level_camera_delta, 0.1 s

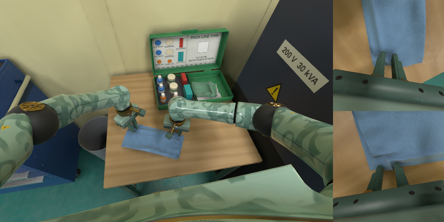R 46 673 322, 0 100 -1, -98 0 20, 26. L -157 657 339, 14 98 -17, -54 -7 -84, 15. Base. Head -11 56. Camera 688, 0 83 56, 100 0 0

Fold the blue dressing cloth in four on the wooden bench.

R503499499500500500506 L500499500500500500503 B500500500 E500500
